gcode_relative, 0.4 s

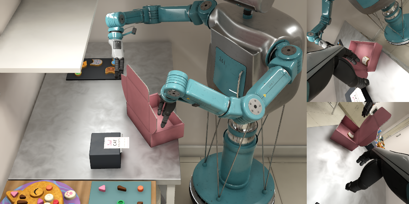R 523 -291 991, 8 0 -100, 44 90 3, 72, tips 15 3 124, 21 90 125, 4 90 126. L 573 148 1047, 29 -3 -96, 51 85 13, 62, tips 15 -9 124, 21 -85 125, 4 -85 126. Base. Camera 1224 1133 2015, -42 -68 -60, -85 52 0

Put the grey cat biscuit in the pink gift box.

T1 G91 G1 X29.9 Y-102.9 Z-10.7 A-0.2 B0.5 C-4.6 S72.8
T2 G91 G1 X0.0 Y0.0 Z0.0 A0.0 B0.0 C0.0 S62.5
